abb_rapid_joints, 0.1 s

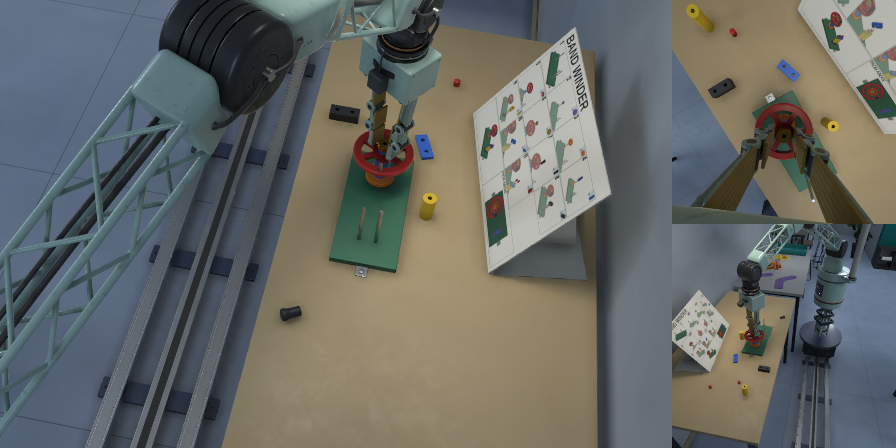R joints -32 61 58 0 61 -169, 899 539 136, 0 0 -100, 36 -93 0, 37. Torso joints 157. Base. Camera 336 -405 1331, 27 53 -80, 93 -37 7
MoveAbsJ [-31.7,60.8,58.2,0.2,61.0,-169.2], vmax, fine, tool0;
g_MoveTo 36.9;
Set_torso [156.6];
Set_base [0.0,0.0,0.0];

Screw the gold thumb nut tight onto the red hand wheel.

MoveAbsJ [-31.7,60.8,58.2,0.2,61.0,-160.7], vmax, fine, tool0;
g_MoveTo 0.0;
